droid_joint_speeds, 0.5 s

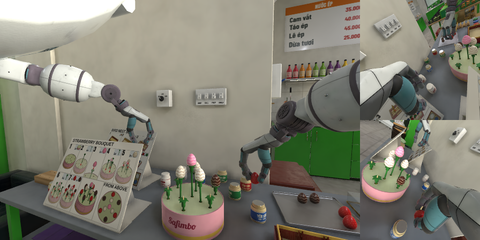R joints 99 61 -104 92 114 -40 -47, 707 -313 148, 2 0 -100, 47 88 1, 21, tips 22 36 153, 34 76 154, 9 79 155. L joints 113 54 -110 103 88 -39 6, 719 188 248, 0 0 -100, -71 70 0, 30, tips 21 -33 153, 34 -84 155, 9 -84 155. Torso joints 535. Base. Camera 34 -296 417, 92 37 -9, 37 -93 -2

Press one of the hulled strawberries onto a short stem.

[0.10, -0.24, 0.03, 0.15, -0.03, -0.14, 0.03, 0.95, 0.000, -0.004, 0.002, 0.000, 0.005, 0.002, 0.000, 0.002, 0.000, 0.00, 0.00, 0.00, -0.01, 0.00, 0.00, -0.01, 0.74, 0.000, 0.000, 0.000, 0.000, 0.000, 0.000, 0.000, 0.000, 0.000, 0.001, 0.000, 0.000, 0.000]
